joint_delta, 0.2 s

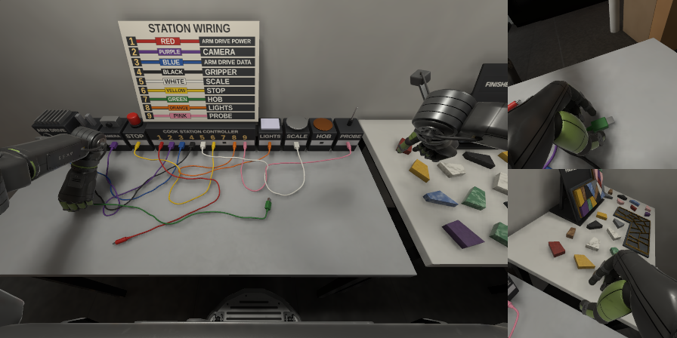R joints 116 68 -122 115 -125 91 -40, 478 -419 1024, 34 3 -94, 8 -100 0, 15, tips 14 25 125, 15 68 125, 7 43 74, -10 40 66, -22 39 60. L joints 78 49 -111 51 -96 100 12, 413 563 845, 1 42 -91, 100 1 2, 16, tips 15 -25 124, 15 -68 125, 7 -43 74, -10 -41 66, -21 -39 60. Torso joints 450. Base. Head 0 51. Camera 99 1 1413, 62 0 -78, 0 -100 0

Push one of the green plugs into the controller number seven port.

R500500500500500500500499t499501499i500499500m500500500r500500500l501500500 L486492501484502489497499t500500500i499500500m500500500r500500500l500500500 B500500500
